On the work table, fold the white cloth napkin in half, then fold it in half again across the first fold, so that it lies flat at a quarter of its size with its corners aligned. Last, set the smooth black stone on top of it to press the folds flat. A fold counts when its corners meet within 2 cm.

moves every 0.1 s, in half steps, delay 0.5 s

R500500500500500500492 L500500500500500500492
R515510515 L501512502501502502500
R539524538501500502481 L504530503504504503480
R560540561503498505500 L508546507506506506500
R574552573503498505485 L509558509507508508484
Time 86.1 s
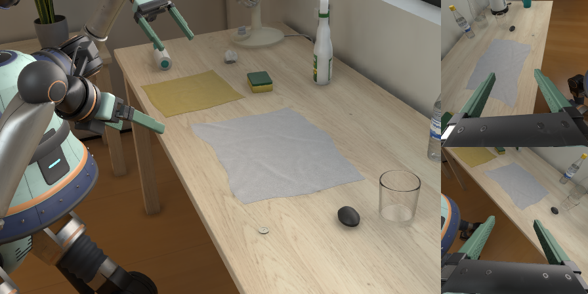C530 R458616472540565564589489455080e398630402 L466622594553560440423505437080e392643636

R580558580503500505500 L507564510507508508500
R581562581504500503485 L510564510507508508484e496514493
R580566580504500503500 L511566512507508508500e502512495
R578570576502500504491 L511566512508508507490e498508496
R575574575502500504500 L512566514508506507500e496506497
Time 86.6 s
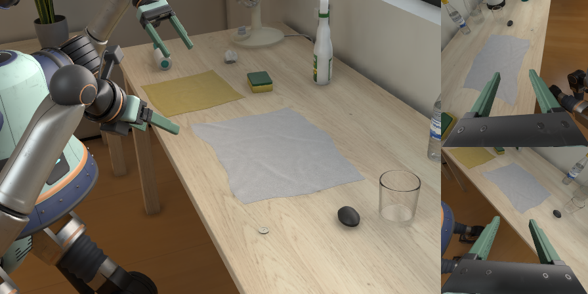C530 R470624483538565566590493456051e407632409 L467631596547565440420504440050e390644635

R571578573504500503500 L515566515506506506500e501504497
R565584565504500503500 L516564516505506504500e501506497
R556582552 L517558518505504504500e502506499
R541574537 L516548516
R528562526500500500500 L514538513
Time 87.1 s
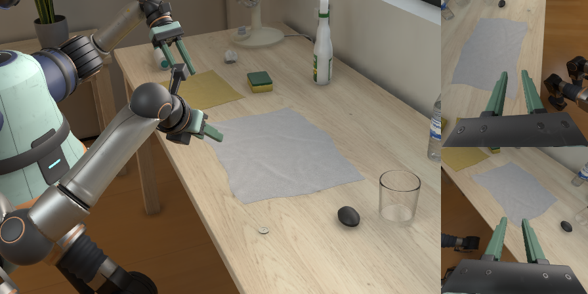C530 R492642504534565568590498457030e420637427 L470649599538571441415502447028e389647633

R515544515 L507524510
L503508505
hold
R502500499 L500500500
L500500500501502502500
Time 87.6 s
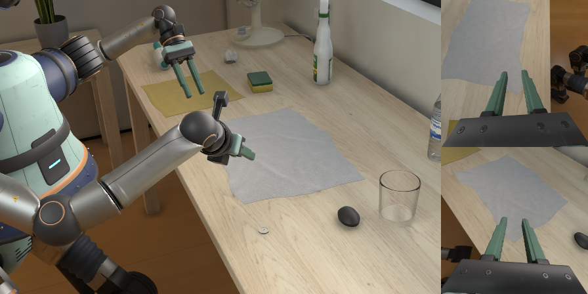C530 R505662517532565569591500458030e425643443 L474664603534574442414500450028e389649633

hold
L500500500500500500500
hold
hold
R500506500 L500506500e502508499
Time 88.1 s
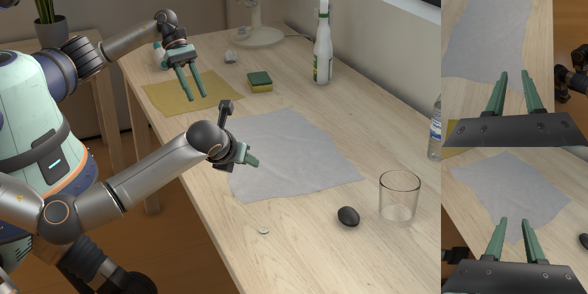C530 R506665518532565569590500457030e425643444 L475665604534574442413500450028e389648633

R500520500e498522501 L500520500e502522499
R500536500e498538501 L500536500e502536499
R500544500e500544500 L500544500e500544500
R500542500e499544498 L500544500e500544500
R500536500e499538498 L500536500e501538502
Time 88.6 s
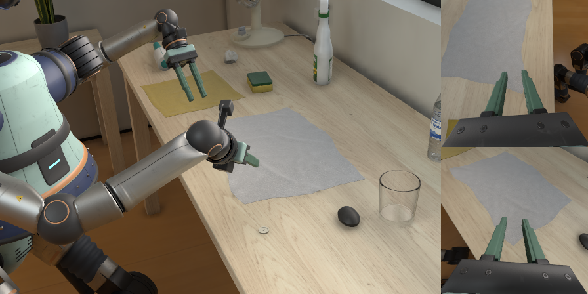C530 R506665518533565569590500457030e425644444 L475665604534574442413500450028e389649633

R500522500e500524500 L500520500e503524501
hold
hold
hold
hold
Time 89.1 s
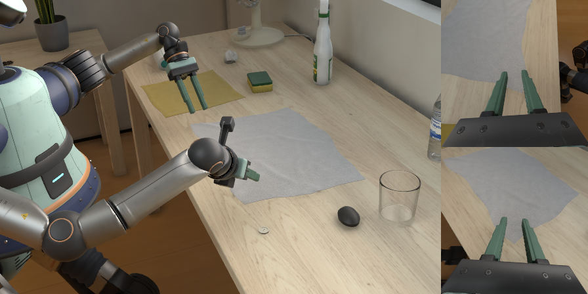C530 R506676518533565569590500457030e425655444 L475676604534574442414500450028e389660633

hold
R497502499 L497504499
R494504497 L495506498
R491506496 L493506499
R491506496 L491506500
R491506496 L491508500
